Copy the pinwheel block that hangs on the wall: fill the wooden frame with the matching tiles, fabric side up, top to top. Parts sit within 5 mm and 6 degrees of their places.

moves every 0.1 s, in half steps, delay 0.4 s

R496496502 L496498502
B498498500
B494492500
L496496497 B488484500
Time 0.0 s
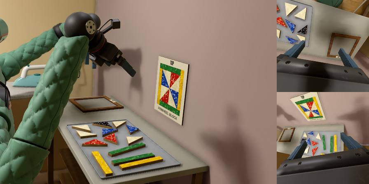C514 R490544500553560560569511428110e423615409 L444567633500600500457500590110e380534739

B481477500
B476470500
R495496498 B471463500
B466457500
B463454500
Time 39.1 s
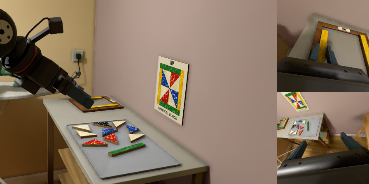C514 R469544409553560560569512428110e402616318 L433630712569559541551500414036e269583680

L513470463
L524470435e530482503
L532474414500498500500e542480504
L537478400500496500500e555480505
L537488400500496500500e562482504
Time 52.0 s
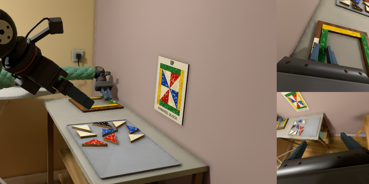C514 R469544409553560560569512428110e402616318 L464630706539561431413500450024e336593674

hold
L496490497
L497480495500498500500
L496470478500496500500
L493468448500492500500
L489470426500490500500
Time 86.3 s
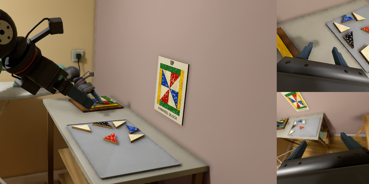C514 R469544409553560560569512428110e402616318 L455619636571566475466501406064e293575681

L485506390500506500500e548484495
L485508399500506500500e547490495
L484510406498506501500e549490492
L487512426
L489512445500502500500
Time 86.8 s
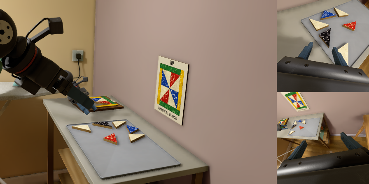C514 R469544409553560560569512428110e402616318 L451621606569567472462500407064e301572681

L493512468
L496508487500502500500
L496504497
hold
hold
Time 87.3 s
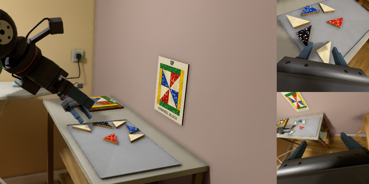C514 R469544409553560560569512428110e402616318 L448625588568567470460500409064e310571679

hold
hold
hold
L497498504
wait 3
L496504502
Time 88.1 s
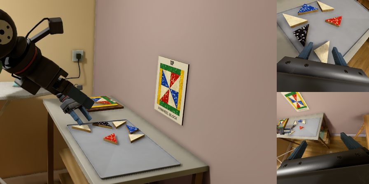C514 R469544409553560560569512428110e402616318 L448626588568567469459500409064e311572679

L495512503
L495518503
L496518502
L498512501
L498506501
L498502501
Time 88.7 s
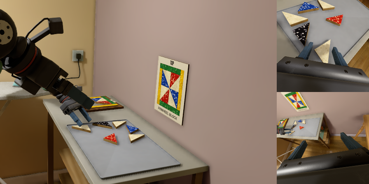C514 R469544409553560560569512428110e402616318 L448628588568567470459500409064e310573680

hold
hold
L497498499500500500482
hold
hold
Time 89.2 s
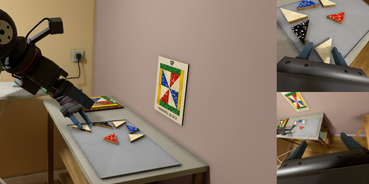C514 R469544409553560560569512428110e402616318 L448631588568567469459500409064e310575680

hold
L496496502
L497484504
L497470508500500500490e501482497
L494458529500498500500
L492452557
L489460583500498500500
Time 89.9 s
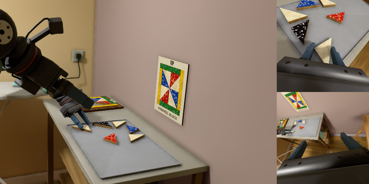C514 R469544409553560560569512428110e402616318 L448630588568567469459500409052e310574680

L487468602500496500500e438502505
L487480606500494500500e443510505
L487486606500494500500e446512504
L488490610
L488492610502496499500
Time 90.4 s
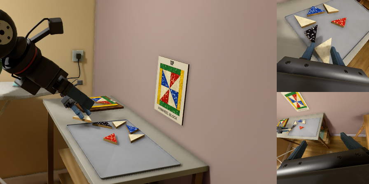C514 R469544409553560560569512428110e402616318 L446620602568567471461500408052e297572681

L487494608502494499500
L486496611500494500500e469512499
L487498606500496500500e473510500
L486498611500494500500e473512500
L487502608500494500500e482514500
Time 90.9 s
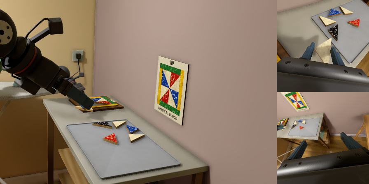C514 R469544409553560560569512428110e402616318 L443617632569567474465500406052e283577681

L487502608500494500500e487512500
L487502608e491508500
L487506608500496500500e496506500
L487508604502494499500
L488508601502494499500
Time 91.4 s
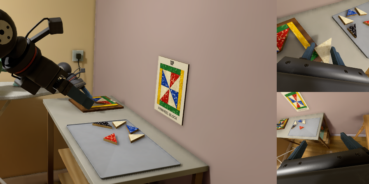C514 R469544409553560560569512428110e402616318 L440618661570567477469500405052e275580681

L487512597
L490516585500496500500
L492516562
L494514538
L496510520500498500500
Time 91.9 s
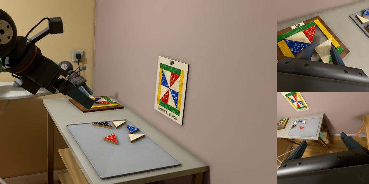C514 R469544409553560560569512428110e402616318 L437621692571567480473500404052e274583681

L497506508
hold
hold
hold
hold
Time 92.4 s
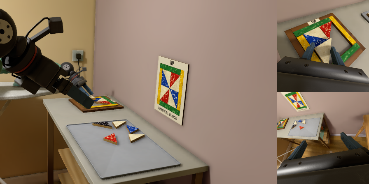C514 R469544409553560560569511428110e402616318 L436625703572567481475499403052e274584681

hold
L500496496
hold
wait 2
L497500499
L497506499502500499500
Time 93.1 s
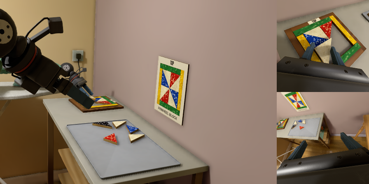C514 R469544409553560560569512428110e402616318 L436625702572567481475499403052e274584681

L499508498
L499510498
L498510501e512496501
L498508501
L496502502
L494500501
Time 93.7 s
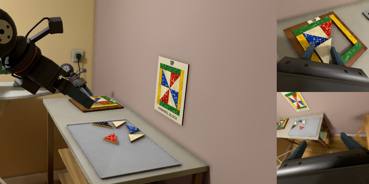C514 R469544409553560560569511428110e402616318 L436627702572567481475500403052e274585681

hold
hold
hold
L498496501500498500512
hold
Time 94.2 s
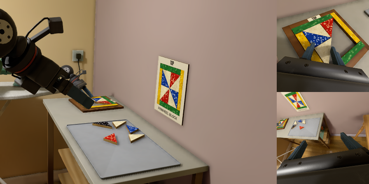C514 R469544409553560560569512428110e402616318 L436629703572567481475500403052e274585681

hold
hold
L499498498
hold
L499490498
L499480494500502500500
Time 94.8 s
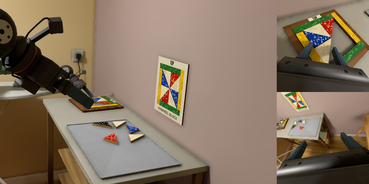C514 R469544409553560560569511428110e402616318 L436629703572567482476500403064e274584681

L506472475499506498500
L514468447499512498500
L522470421500518500500
L528476405500522500500
L529484398499522498500e539492503
L529486393499524498500e541488503
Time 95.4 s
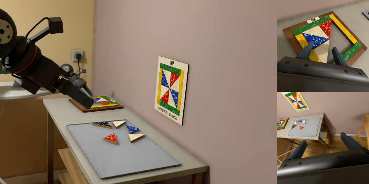C514 R469544409553560560569511428110e402616318 L437625699572567479472500404064e275584681

L530488395499524498500e546492503
L530492395499524498500e552494502
L530494395499524498500
L529492398499522498500
L529494398497522499500
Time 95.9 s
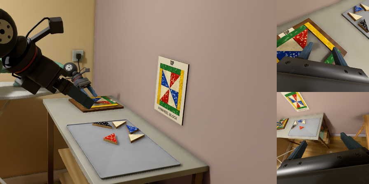C514 R469544409553560560569512428110e402616318 L446620670566566464452500412064e283582682

L528494396497524499500e565494498
L527498398499524498500
L529496398499524498500
L528498400497522499500
L529496398497522499500e577500490
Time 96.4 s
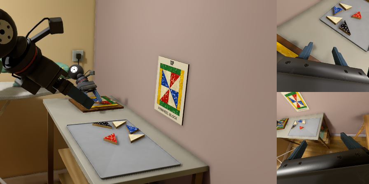C514 R469544409553560560569512428110e402616318 L453620644558565451436500423064e297580682

L528500396499524498500e583500487
L529500398499524498500e585502484
L528500400497522499500e586508481
L526500401497522499500e583506478
L526500401499522498500
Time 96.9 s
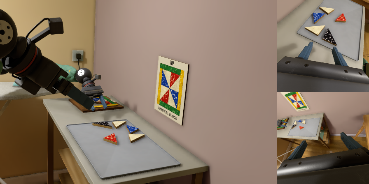C514 R469544409553560560569512428110e402616318 L462619616547564439421500439064e315580679

L528504400499522498500
L529500398497524499500
L526506401497522499500e591512463
L525506408497520499500
L522508416499520498500
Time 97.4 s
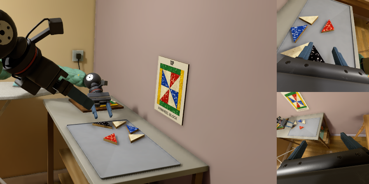C514 R469544409553560560569512428110e402616318 L471621586531563429408500460064e337581674

L515510433500516500500
L511510453500510500500
L507508472499506498500
L502506486
L498502496
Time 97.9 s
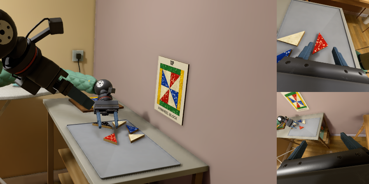C514 R469544409553560560569512428110e402616318 L477623563518562424403500477064e357584664

hold
hold
hold
hold
L497498504
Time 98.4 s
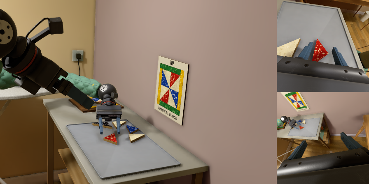C514 R469544409553560560569512428110e402616318 L479625557515562423402500481064e360585663

L495498504
hold
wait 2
L498504501
L496510502498502501500
L496516502e511512495
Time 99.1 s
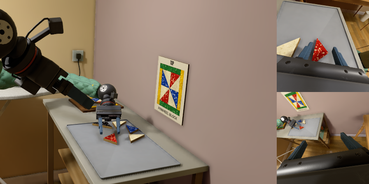C514 R469544409553560560569512428110e402616318 L479626558515562423402500481064e360586663

L496518502500500500500
L498514501
L498510501
L498498501
hold
hold
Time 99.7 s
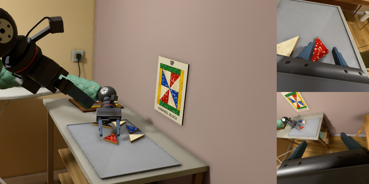C514 R469544409553560560569512428110e402616318 L478630558515561422402500481064e360587663

hold
L498496501500500500482
hold
hold
hold
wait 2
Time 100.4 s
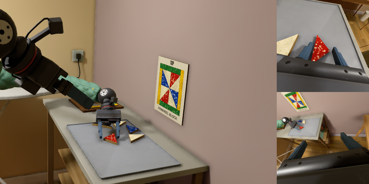C514 R469544409553560560569512428110e402616318 L478630558515561422402500481064e360588663

L498490501
L496478502500500500490
L491466518500496500500
L483456544500490500500
L474456570500484500500
L465464590500478500500e426478535
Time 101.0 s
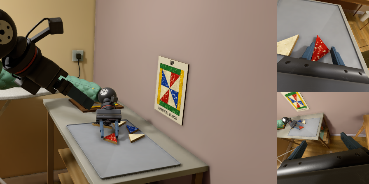C514 R469544409553560560569512428110e402616318 L479629558515561422402499481052e360587663

L463476598499476498500e418486537
L462482602500476500500e419496534
L463486600500476500500e421494529
L462492602500474500500e419496525
L461492605500474500500e416498523
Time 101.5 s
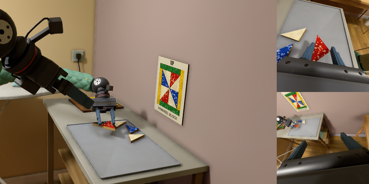C514 R469544409553560560569512428110e402616318 L472620577527561426406500465052e342581672

L463490600500476500500e426498517
L462494602500476500500e425504516
L462496602500476500500e426504513
L461500603500474500500e429504509
L462498602500474500500e430500507
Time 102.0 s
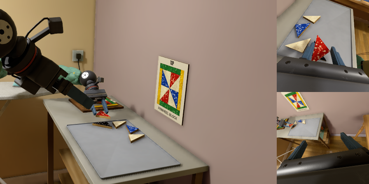C514 R469544409553560560569512428110e402616318 L462618605544561434417500444052e317580679

L462498602500476500500
L462500602500476500500
L461502605500474500500
L461502603500474500500
L461504605502474499500e444504498
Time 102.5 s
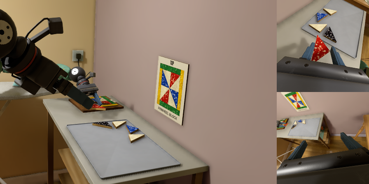C514 R469544409553560560569512428110e402616318 L453617633558561446432499427052e296580682

L461506605502474499500e452500496
L461506605500474500500e456506497
L461508605500474500500e463508496
L464510597500476500500
L467512589500478500500
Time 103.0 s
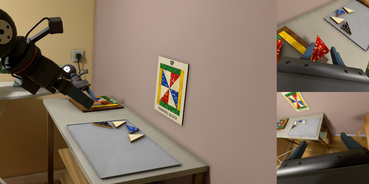C514 R469544409553560560569512428110e402616318 L443619661569561462452500412052e278582681

L475514568500482500500
L480516552501486502500
L488512530503492501500
L494506512
L496502502
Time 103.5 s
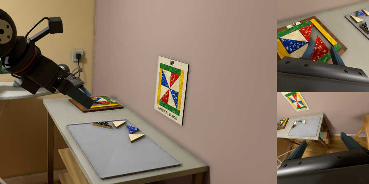C514 R469544409553560560569511428110e402616318 L433623687576561478472499404052e267584680

L497500499
hold
hold
hold
hold
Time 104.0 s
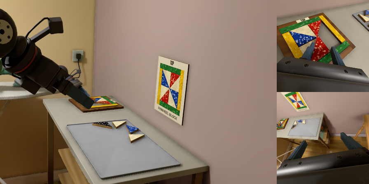C514 R469544409553560560569512428110e402616318 L432625690576562480475500403052e266585680

hold
L499496498
L501496497
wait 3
L497500499499500498500
L499504498
L499508498
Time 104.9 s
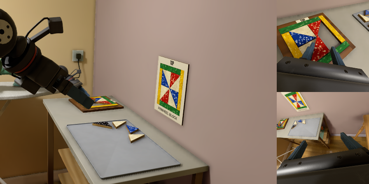C514 R469544409553560560569512428110e402616318 L433625690576562480475500403052e266585680

L499510498
L497510499
L497508499
L496504502
L495500503
hold
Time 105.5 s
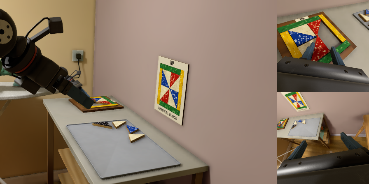C514 R469544409553560560569512428110e402616318 L433628690576561480474500403052e266586680

hold
hold
L497496499500498500512
hold
hold
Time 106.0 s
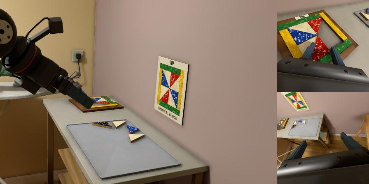C514 R469544409553560560569511428110e402616318 L432629690576561480475500403052e266586680

hold
L499492498500502500500
L500480496
L508472485500508500500
L519468466501520502500e536486505
L528472451501528502500
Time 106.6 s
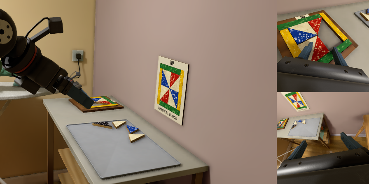C514 R469544409553560560569512428110e402616318 L432628690576561480475500403064e266586680

L535476443501534502500
L533486440501536502500
L535486439501536502500
L532488442501536502500
L531492441501536502500
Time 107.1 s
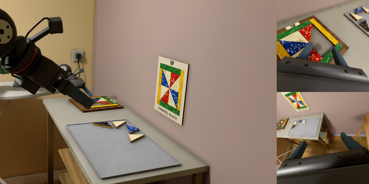C514 R469544409553560560569512428110e402616318 L439622679569563463453500412064e274584681

L533492440501536502500e582492501
L534494442503534501500
L533494440503534501500
L533498440502536504500
L532496442503536501500
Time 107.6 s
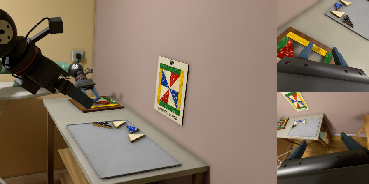C514 R469544409553560560569512428110e402616318 L448620664554564445429499430064e292583682

L534496442503536501500e589498486
L532498442503534501500e590496484
L532496442503536501500e594496479
L532498442503536501500
L532500442502534499500
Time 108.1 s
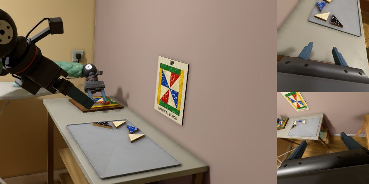C514 R469544409553560560569512428110e402616318 L457620648532566432410500457064e313582680

L532502442502536499500
L531502443503536501500
L532500442503536501500e598500460
L532502442502534499500e595494457
L531504443502534499500e593500453
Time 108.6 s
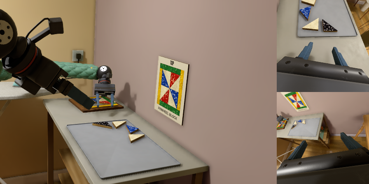C514 R469544409553560560569512428110e402616318 L467620632508568427401500489064e336582674

L531504443504536498500
L529506449504532498500
L526508452502530499500
L521510461502524499500
L516512473502518499500
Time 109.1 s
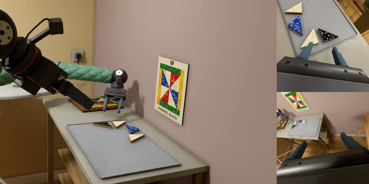C514 R469544409553560560569512428110e402616318 L476621617483570430403500523064e359581663

L507512483500512500500
L501508493500506500500
L499502498
hold
hold
